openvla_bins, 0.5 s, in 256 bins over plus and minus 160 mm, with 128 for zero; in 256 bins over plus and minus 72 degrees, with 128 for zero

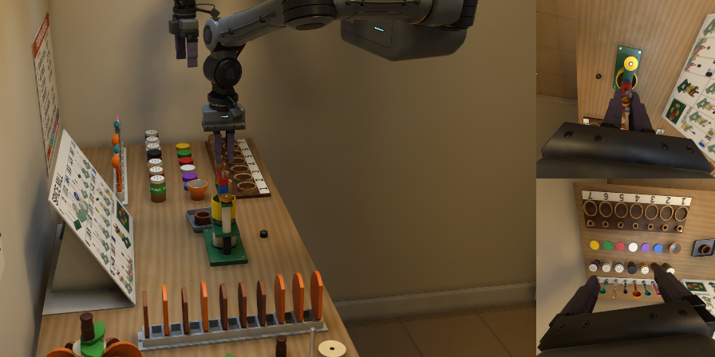R -240 -353 2123, -1 92 40, 41 37 -83, 94. L -103 -51 1682, -1 92 40, -98 7 -18, 17. Base. Camera 868, 1 -92 -40

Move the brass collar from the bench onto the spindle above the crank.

128 128 128 128 128 128 255 126 137 132 128 128 128 0 128 128 128
